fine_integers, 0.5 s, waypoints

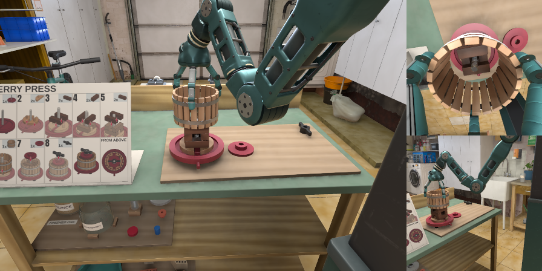R 497 155 221, 0 0 -100, -74 -68 0, 138, tips 0 -78 154, 67 39 153, -67 39 153. Base. Camera -198 272 458, 86 -17 -47, -20 -98 0
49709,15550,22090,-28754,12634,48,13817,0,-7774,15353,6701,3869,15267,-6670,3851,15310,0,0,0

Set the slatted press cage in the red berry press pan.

49673,15512,14410,-28707,12572,-70,12334,0,-6150,15715,4173,2410,15638,-4264,2505,15661,29,0,-10
